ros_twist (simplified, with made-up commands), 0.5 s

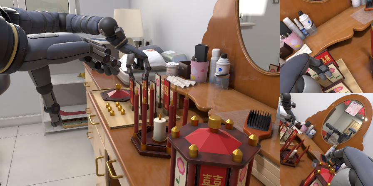R 401 -330 322, 34 37 -86, 58 64 50, 96, tips 15 -12 123, 21 106 124, 4 106 125, -13 107 122, -28 104 102. L 537 267 178, 4 -17 -99, -97 -24 0, 29, tips 15 -25 125, 24 -69 126, 7 -69 126, -10 -40 66, -22 -39 60. Base. Camera 464 -749 462, 7 94 -32, 100 -7 1

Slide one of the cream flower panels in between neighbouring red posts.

right_twist: {linear: {x: 0.000, y: 0.000, z: 0.000}, angular: {x: 0.00, y: 0.00, z: 0.00}}
right_gripper: {position: 0.096}
right_thumb: {thumb_x: 0.000, thumb_y: 0.000, thumb_z: 0.000}
right_index: {index_x: 0.000, index_y: 0.000, index_z: 0.000}
right_middle: {middle_x: 0.000, middle_y: 0.000, middle_z: 0.000}
right_ring: {ring_x: 0.000, ring_y: 0.000, ring_z: 0.000}
right_little: {little_x: 0.000, little_y: 0.000, little_z: 0.000}
left_twist: {linear: {x: 0.003, y: -0.001, z: -0.064}, angular: {x: 0.00, y: 0.00, z: 0.00}}
left_gripper: {position: 0.009}
left_thumb: {thumb_x: 0.000, thumb_y: -0.019, thumb_z: 0.000}
left_index: {index_x: 0.000, index_y: 0.027, index_z: -0.001}
left_middle: {middle_x: 0.000, middle_y: 0.021, middle_z: 0.000}
left_ring: {ring_x: 0.000, ring_y: 0.000, ring_z: 0.000}
left_little: {little_x: 0.000, little_y: 0.000, little_z: 0.000}
cmd_vel: {linear: {x: 0.000, y: 0.000}, angular: {z: 0.000}}
